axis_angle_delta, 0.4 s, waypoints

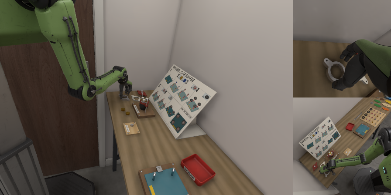R 541 -159 33, 0 0 -100, 100 -1 0, 67, tips 15 6 125, 24 87 126, 6 88 125, -10 40 66. Base. Camera -287 -607 533, 83 28 -47, 38 -92 12

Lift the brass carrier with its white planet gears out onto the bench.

position: -0.5 -1.0 7.9; rotation: 0.00 -0.05 -1.00 2.1; gripper: 6.7; thumb: 0.0 0.0 0.0; index: 0.0 0.0 0.0; middle: 0.0 0.0 0.0; ring: 0.0 0.0 -0.1
base: 0.0 0.0 0.0
